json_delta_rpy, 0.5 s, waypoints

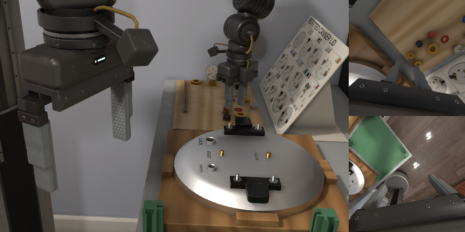R 502 -328 336, 0 0 -100, 0 -100 0, 110. L 384 404 93, 0 0 -100, 41 91 0, 37. Base. Camera 777 -625 567, -45 78 -43, 86 50 2

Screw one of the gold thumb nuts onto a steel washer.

{"right": {"position": {"x": 0.8, "y": -0.8, "z": -0.7}}, "left": {"position": {"x": -6.6, "y": 15.1, "z": -55.6}, "rotation": {"roll": 0.0, "pitch": 0.1, "yaw": 9.0}}, "base": {"forward": 0.1, "left": 0.1, "turn_left": 0.0}}
